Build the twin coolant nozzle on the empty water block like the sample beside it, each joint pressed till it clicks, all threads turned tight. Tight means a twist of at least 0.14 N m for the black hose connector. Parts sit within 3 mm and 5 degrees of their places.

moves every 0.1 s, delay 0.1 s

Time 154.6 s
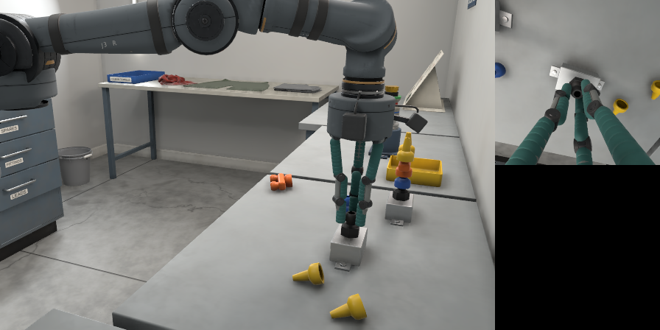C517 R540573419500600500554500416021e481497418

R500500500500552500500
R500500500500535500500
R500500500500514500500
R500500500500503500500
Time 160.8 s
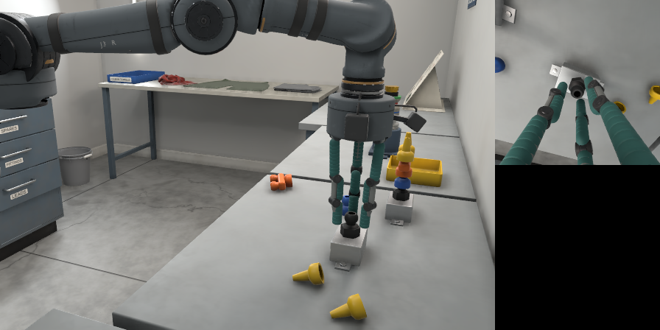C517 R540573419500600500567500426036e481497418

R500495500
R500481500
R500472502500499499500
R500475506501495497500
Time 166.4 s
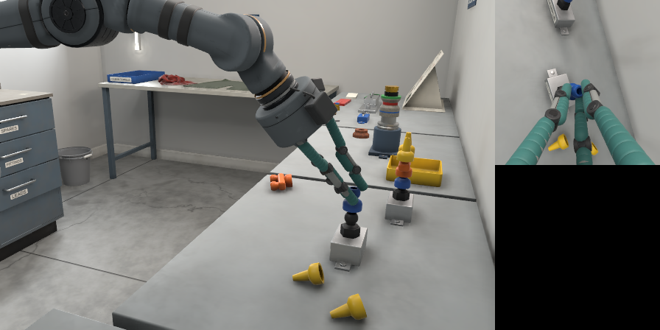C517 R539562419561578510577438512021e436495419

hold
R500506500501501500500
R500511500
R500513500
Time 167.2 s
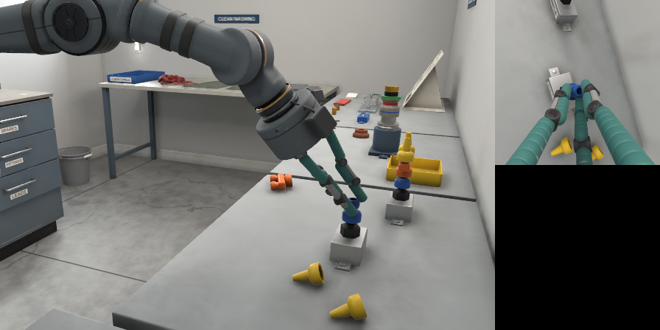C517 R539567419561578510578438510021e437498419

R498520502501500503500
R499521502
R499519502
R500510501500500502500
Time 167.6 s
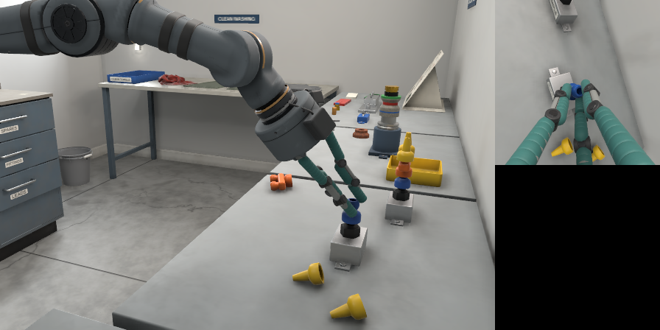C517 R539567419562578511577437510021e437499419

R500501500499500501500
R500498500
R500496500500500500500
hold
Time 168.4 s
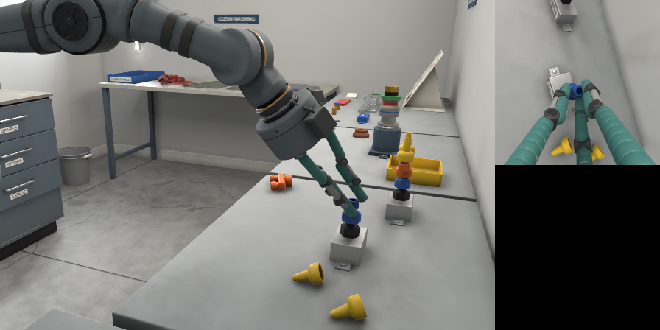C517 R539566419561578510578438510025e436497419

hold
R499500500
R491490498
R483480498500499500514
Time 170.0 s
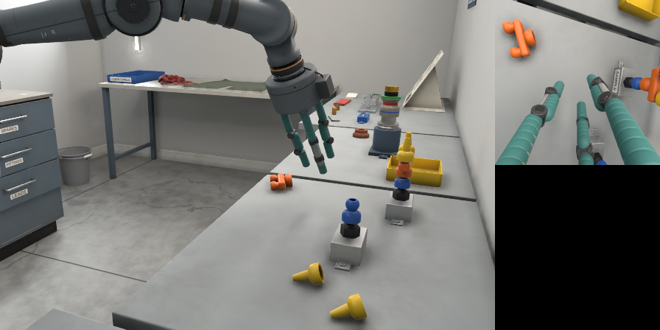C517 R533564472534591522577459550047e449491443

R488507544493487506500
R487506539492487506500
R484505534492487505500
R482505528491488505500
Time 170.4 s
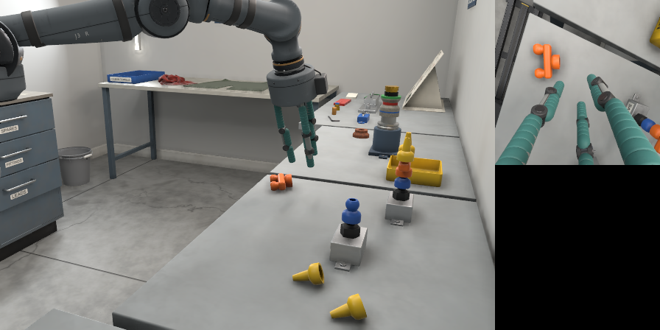C517 R528567490521596516568474568047e457492455

R477505525489488505500
R476506521489488504500
R481510515491490502500
R487514508494493501500
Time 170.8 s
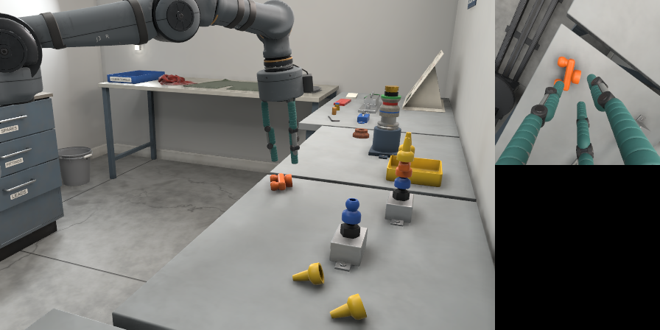C517 R519570500513599503556490582047e460494463

R494511503497497501500
hold
hold
hold
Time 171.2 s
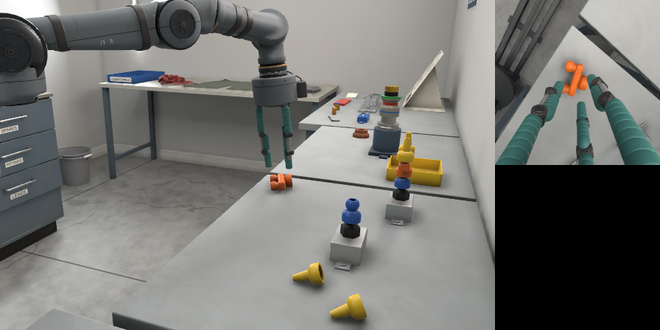C517 R517574501512599499553494585047e460498466

hold
hold
R501508500
R501516500500499499500
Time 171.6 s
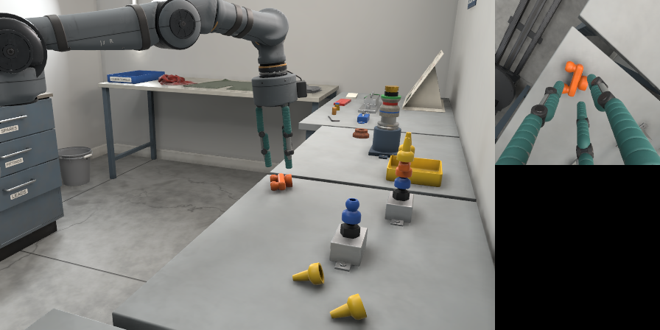C517 R517574501512599499553494585047e460498466

R502520500
R502520500
R503518499
R503515499
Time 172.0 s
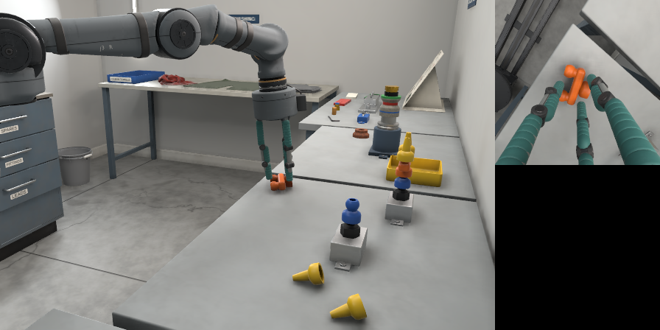C517 R517582501513599499552494585047e460502466

R501508501
R500503501
hold
R501500500500500500460
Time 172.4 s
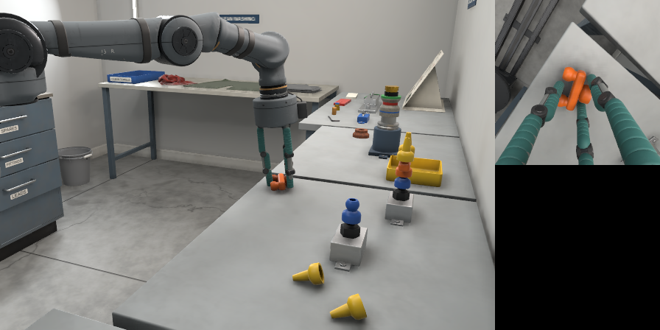C517 R518585501513599499552494585047e461505466

R501500500500500500460
R500500500500500500460
R499500500500500500460
R500500500500500500490
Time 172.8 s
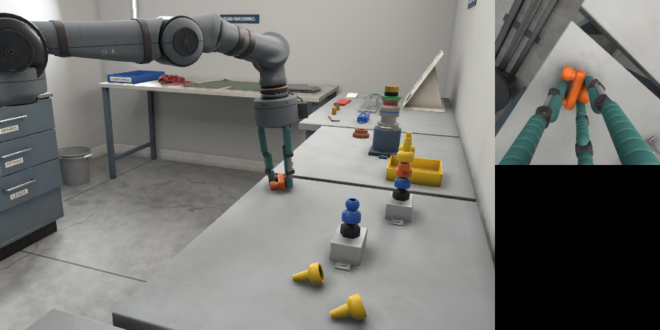C517 R518585501513599499552494585038e461505466

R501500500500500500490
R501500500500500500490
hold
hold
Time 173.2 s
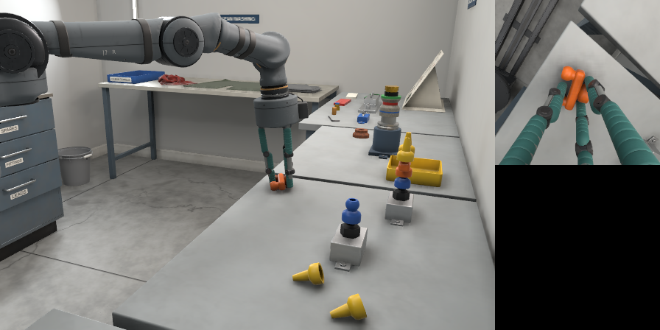C517 R518585501513599499552494585037e462506466

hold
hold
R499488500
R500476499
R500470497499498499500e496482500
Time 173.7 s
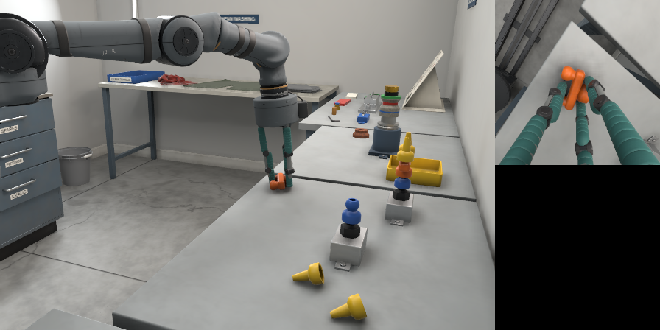C517 R518584501513599499552494585037e461504466

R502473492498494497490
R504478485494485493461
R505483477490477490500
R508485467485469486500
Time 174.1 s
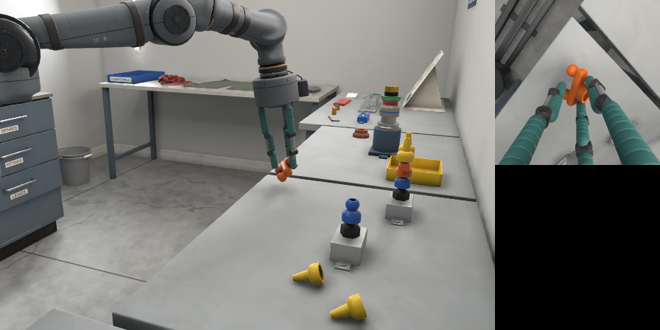C517 R519572497519598498542494591038e457494466

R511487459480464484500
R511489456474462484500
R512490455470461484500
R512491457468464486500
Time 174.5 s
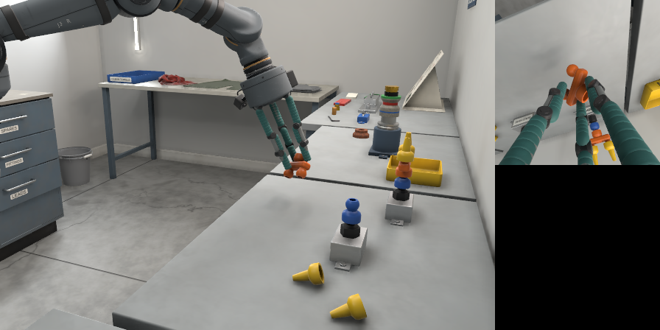C517 R523567481544589487493517598037e442483463

R511491458466467488500
R511491461466471489500
R510492462466474490500
R510492462464477491500
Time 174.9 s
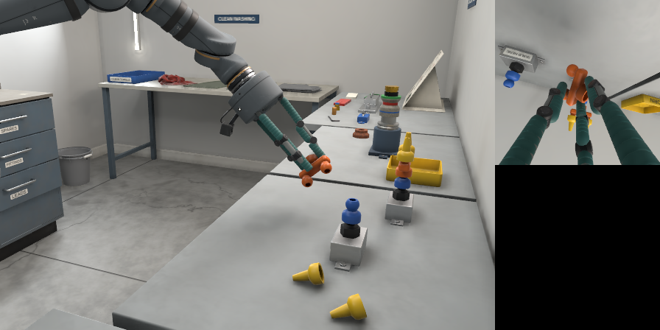C517 R528562463568570478457563565037e431482458

R510491463463480491500
R511491460459481491500
R511491458455483492500
R512490456452486492500e498536481
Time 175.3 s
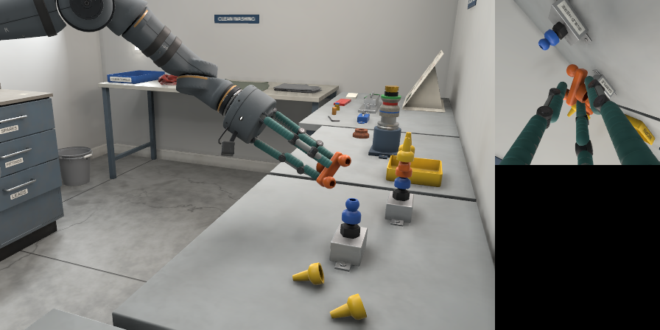C517 R532559446584546470454589505037e425491451

R512490457451488493500
R511494459453492493500
R509499464458496494500
R506508474470499495500
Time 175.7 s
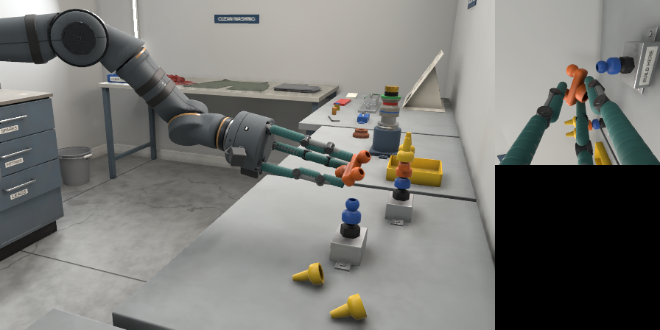C517 R537555427593513465466571438037e426506442

R503513486483500497500
R501509495492500499500
R500503499
hold
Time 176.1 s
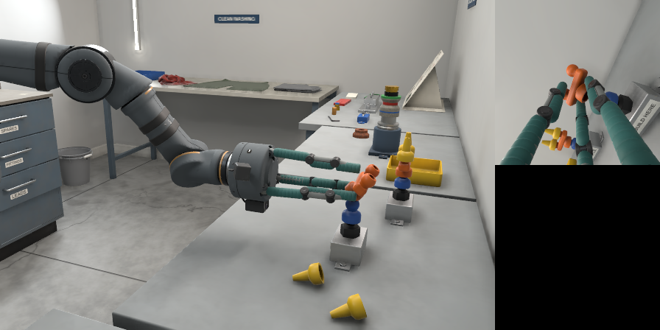C517 R539559420593498464470550419037e429518439

hold
R493501500504501506500
R484503501508503513500
R473506502512506520500
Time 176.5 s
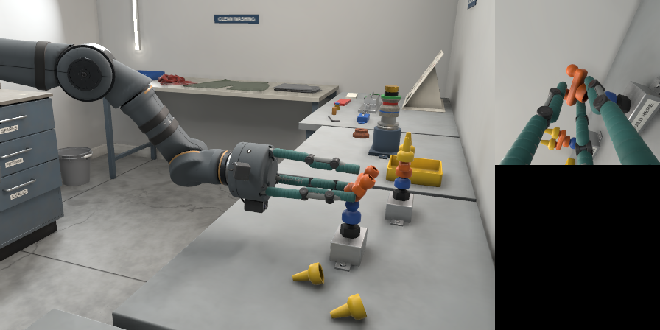C517 R538559420593502464468550420037e428515439

R466511502515508525500
R463515503516509527500
R463519503516509527500
R464522504516509527500
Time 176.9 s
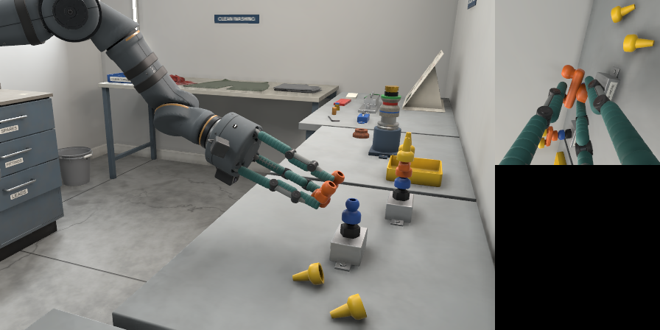C517 R524563420582540459443550435037e425491441

R467525504514510526500
R469527504513510524500
R471529503512509523500
R478527502510506517500
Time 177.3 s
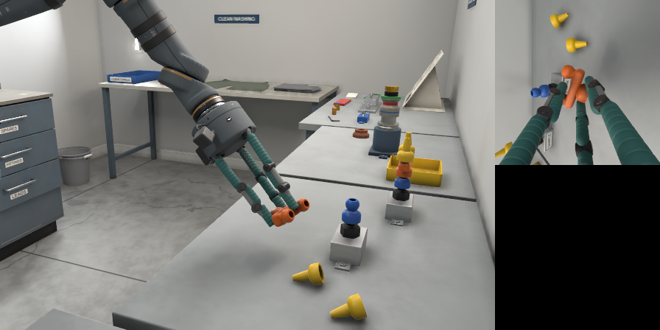C517 R509573422555574462419536454037e431474443

R486524501507504511500
R493514500503502506500
R497505500
hold
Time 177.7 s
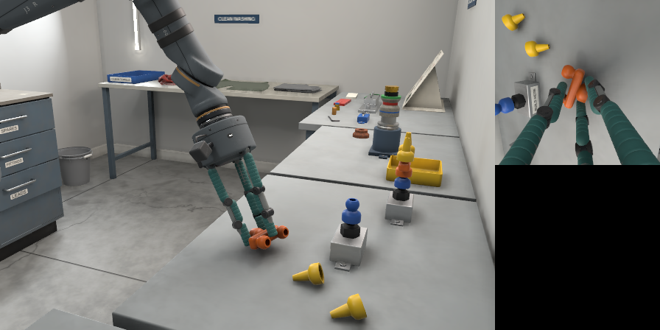C517 R502583423538586466411525463037e440472442

hold
R501501499504500505500
R502501499509500510500
R503502499511500512500
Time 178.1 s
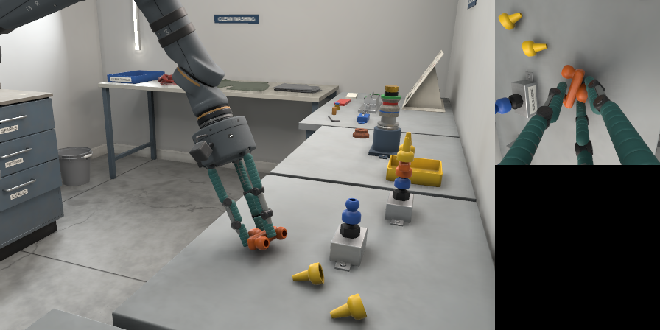C517 R502583423536588468410523463037e442471441

R502502498511500512500
R501501498511500512500
R501501498512500512500
R501502498511500512500
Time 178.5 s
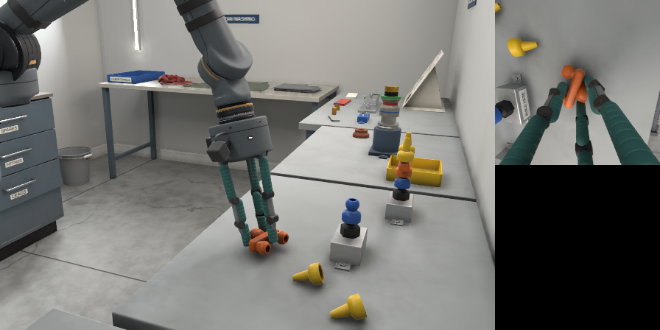C517 R502584423519596482407512466037e456464432

R501502498510499510500
R500501500507499506500
hold
hold
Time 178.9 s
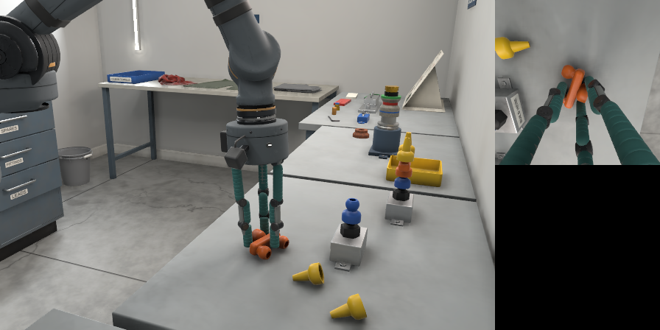C517 R503584422506600495406504466037e465463422

R500499501
R500500500500500500510
R500500500
hold
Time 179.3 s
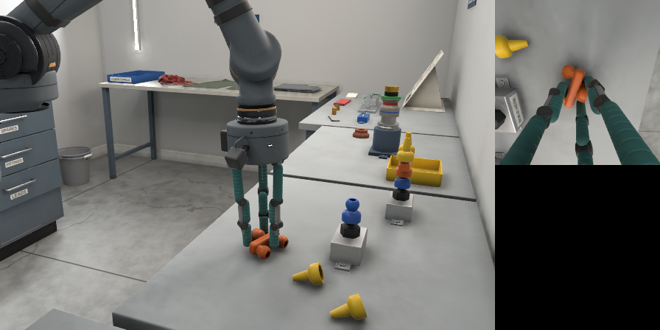C517 R503584422506600495406504466038e465462422

hold
R500500500500500501500
R501501499503501505500
R502502498507501508500
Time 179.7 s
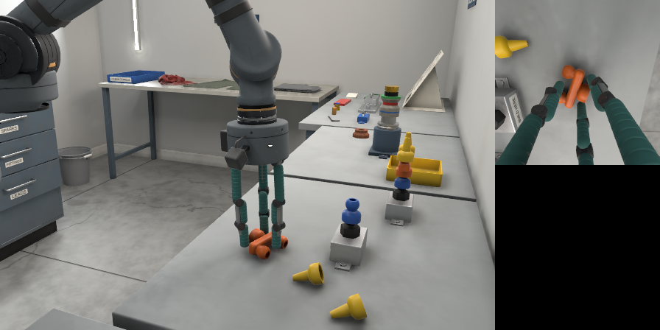C517 R503584422505600495406503466047e465463422

R502503497509500510500
R501503498509500509500
R501501500506500506500
R500500501
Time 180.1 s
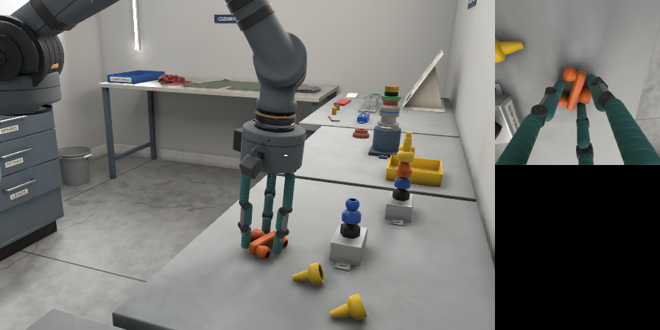C517 R503585421492599506406494467047e472467414

hold
hold
hold
R500500500500500500460
R500500500500500500460
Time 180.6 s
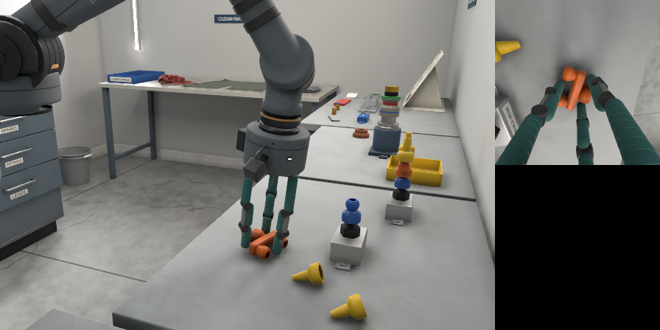C517 R503585422490599508406493467047e473467413

R500500500500500500460
R500501500500500500460
hold
hold
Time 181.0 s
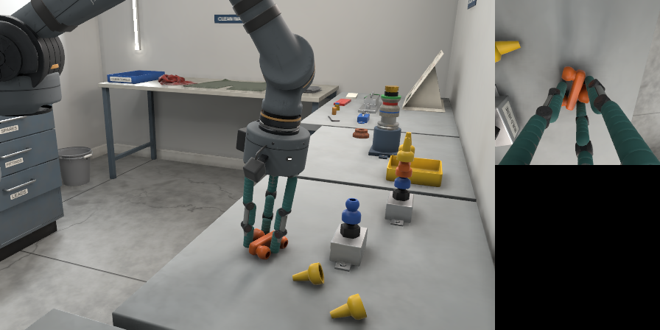C517 R503585422490599508406493467037e473467413

hold
hold
hold
hold
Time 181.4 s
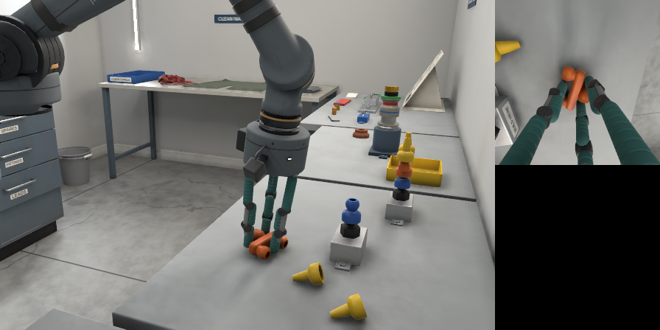C517 R503585422490599508406493467037e473467413

R501488500
R501476500500500499500
R504470503500499495500
R509470506501498489500
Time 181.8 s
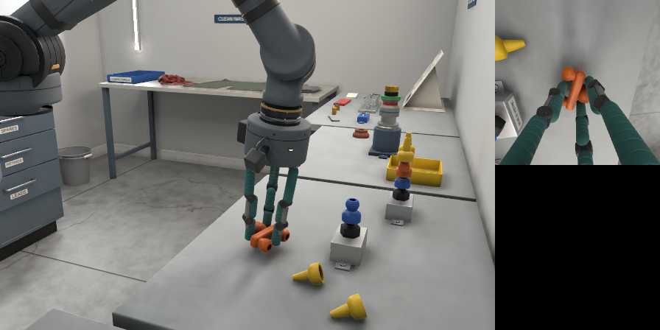C517 R504580422491599508406494467037e470464413

R515471509501497485500
R519472509500496482500
R520476509499497481500
R520480509499498481500
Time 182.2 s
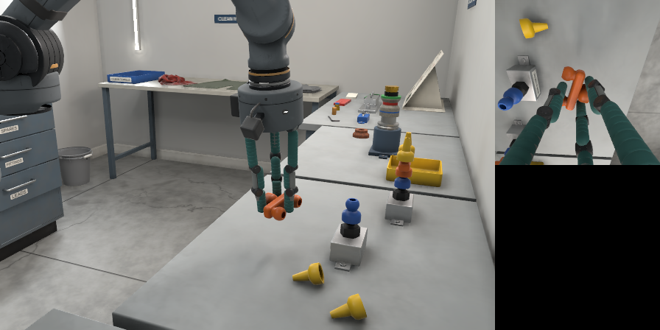C517 R510567425512599509408514463037e459454415

R520485508498498481500
R521488506497499481500
R520491504496500481500
R519491502495500481500e498496508
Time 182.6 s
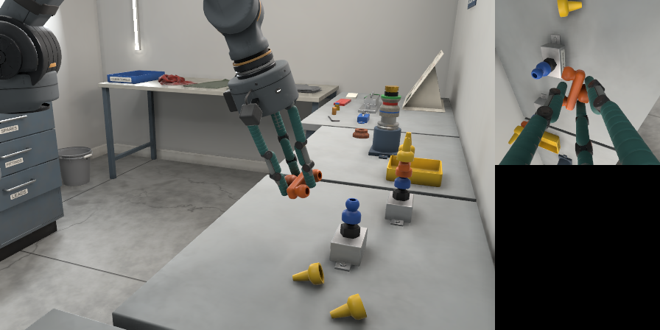C517 R518560429539592507417539460037e451449419

R518492500494500481500e502499509
R517494496493501482500
R516494497493501481500
R514494496492502482500
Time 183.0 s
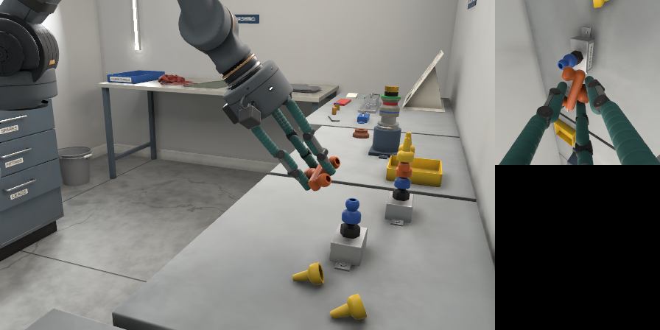C517 R526557429563578501430557456037e450449423

R513495494490502482500
R512496493489503483500
R510497492488503483500
R509496492488503483500
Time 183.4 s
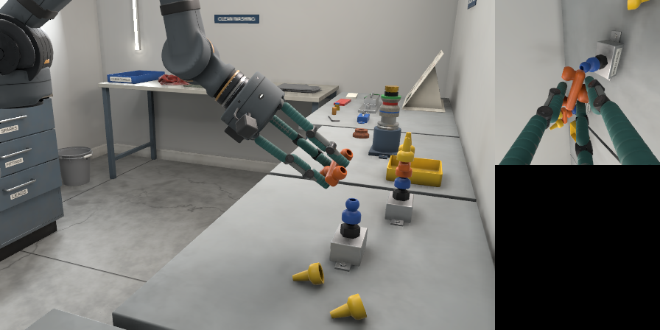C517 R532555426581558489445567449037e455456430

R508497492487503484500
R507497492486504484500
R506498493484504485500
R506499494483504485500
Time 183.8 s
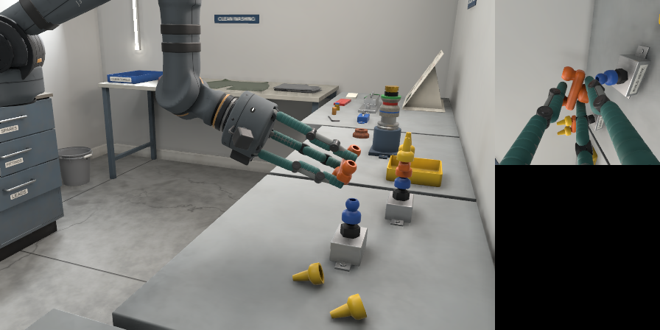C517 R535553423591534477459567439037e461470438

R506502495482504486500
R505506496482503487500
R504512498485502490500
R503517499490502493500
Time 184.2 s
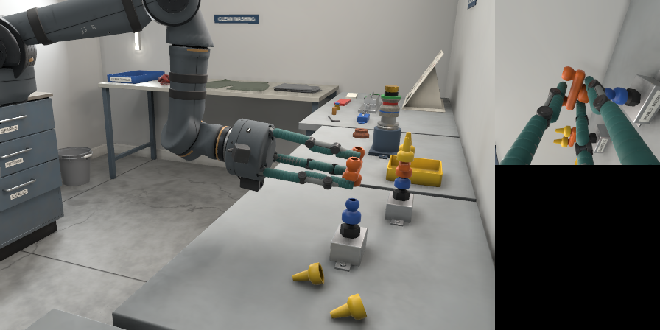C517 R538554420594507466468557424037e464490444

R501512500
hold
hold
hold
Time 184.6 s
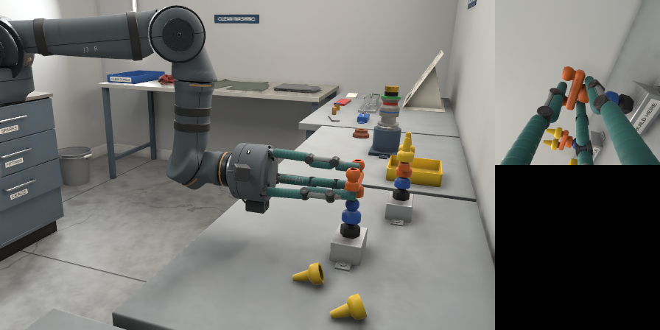C517 R538559420593498464470552420037e465502445

R500506500
R500511500500501501500
R500512500
R500511500
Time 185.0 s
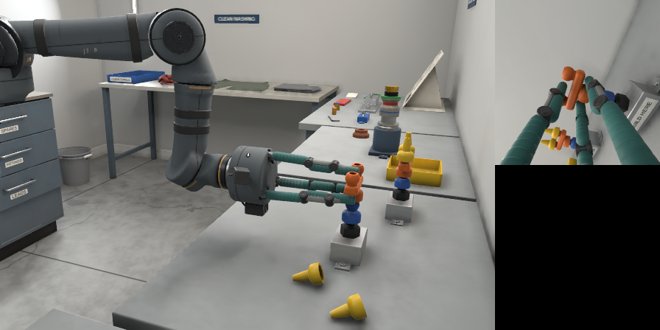C517 R538561420593499464469551420037e466504445

R499512500500500502500
R499511499501500503500
R498514498
R497518498502501504500
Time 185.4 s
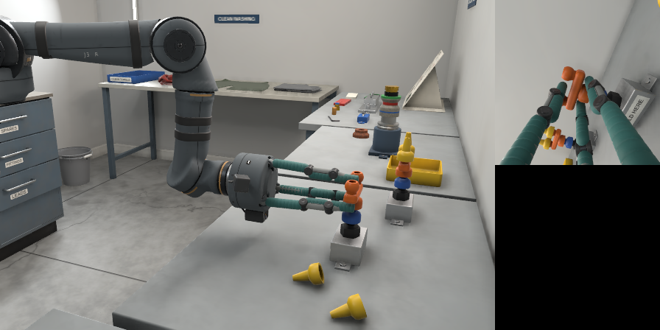C517 R538564420593499463469551420037e466506446

R497519498
R497517497
R499509498501500504500
R500502500500500502500
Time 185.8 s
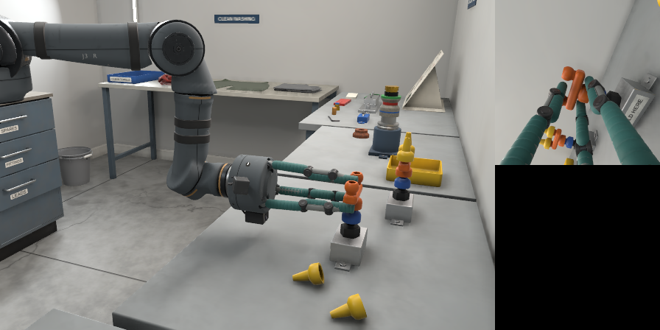C517 R538564420593498463470552420036e466508446

R500499500
R500498500
R500498500500500500500
hold
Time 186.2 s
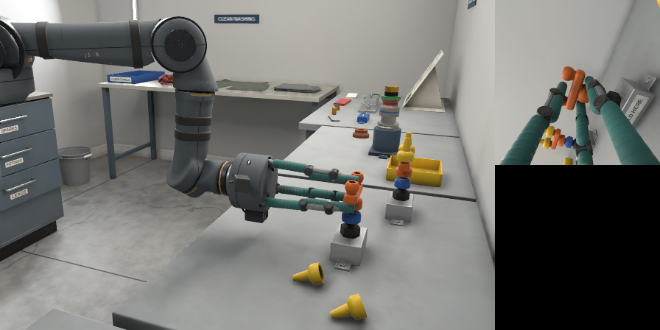C517 R538564420593500463469551420037e466506446

hold
R500498500500500499512
hold
hold
hold
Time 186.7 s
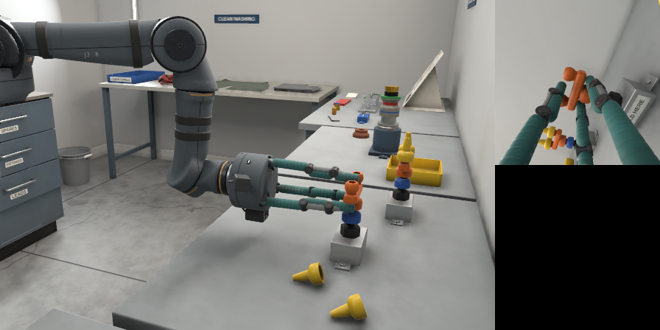C517 R538564420593499463469552420043e466506446

hold
hold
R491501503
R477502509
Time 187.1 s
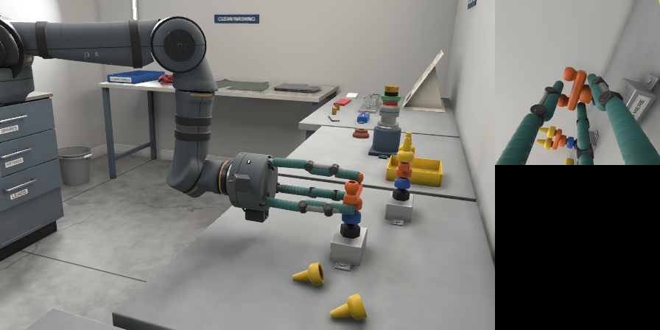C517 R538564420593499463469551420049e466506446

R468504508500500500497
R468505500502501500500
R476508488510504501500
R487511480523507502500
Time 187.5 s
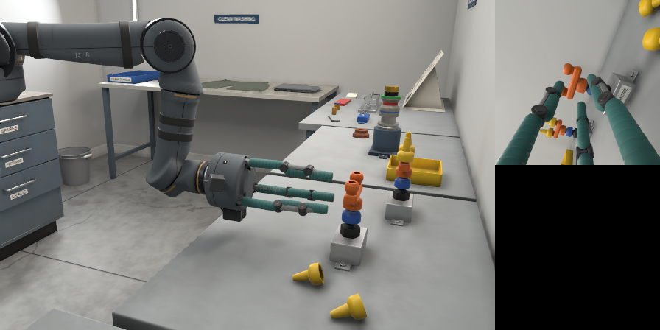C517 R527565422593500463469552421046e460507449

R497509484532509504500
R505503496536509506500
R509498505536506509500
R508495507534504512500
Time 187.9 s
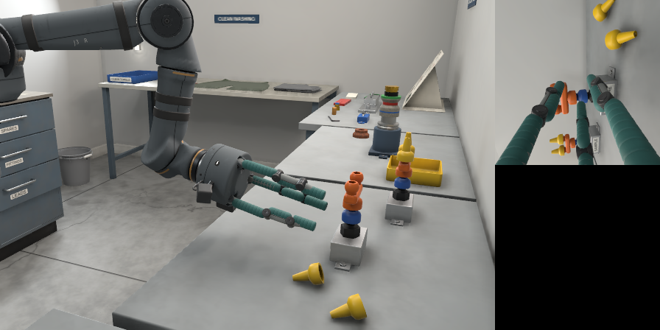C517 R524568417588522458458578453046e460494448

R505495503531503514500
R502495500529501515500
R498496496525499517500
R496497492521498518500
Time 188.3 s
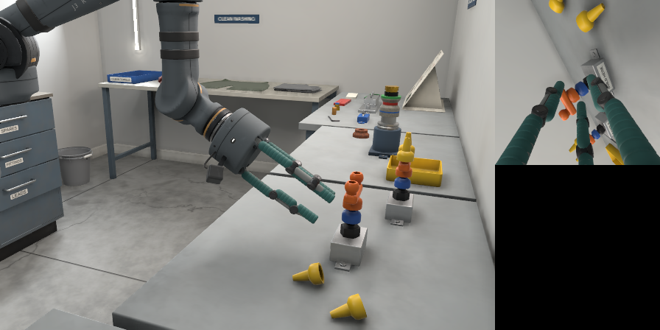C517 R527566419579555472441581494046e458468437

R494498487517498518500
R492500484514498519500
R491503480511498520500
R490505476509499521500
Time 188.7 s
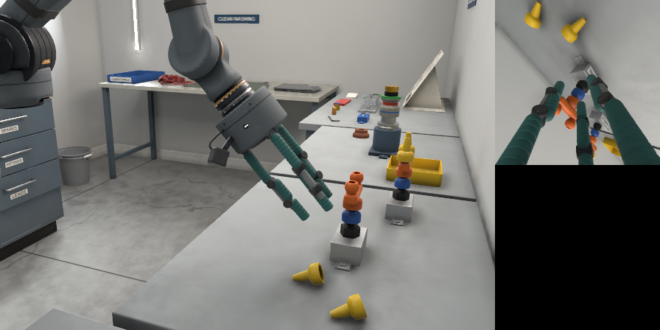C517 R524566414561579491422561512046e455454420

R488508472506500522500
R488510470503501523500
R489513474501503520500
R492516479499503515500
